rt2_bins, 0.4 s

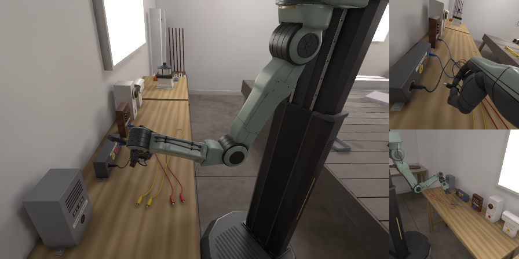R 524 -303 65, 23 -25 -94, -70 -71 1, 0, tips 23 42 129, 25 66 131, 8 54 76, -14 51 67. Base. Camera 694 413 627, -47 -73 -49, -85 52 4

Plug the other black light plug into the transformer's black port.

0 172 187 127 128 127 147 254 129 127 128 128 128 128 128 128 128 128 128 128 128 128 128
